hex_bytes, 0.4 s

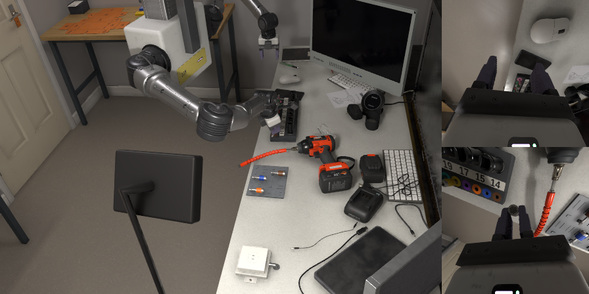R 101 982 1322, 20 96 22, 29 16 -94, 15. L 134 921 1845, 0 100 0, 98 0 -19, 64. Base. Camera 1091, -7 62 78, 99 12 0

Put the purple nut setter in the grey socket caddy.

9004C78D081AAFF621FFF800800800800800800527800800800
